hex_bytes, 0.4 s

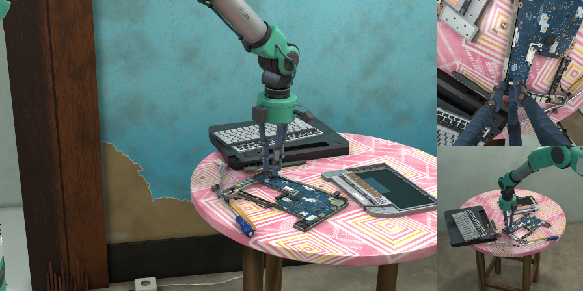R 149 783 1727, -1 100 0, 20 0 -98, 23. Camera 821, 0 39 92, 100 -1 0

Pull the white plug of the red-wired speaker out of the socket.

8497FE8847F280C753EA1
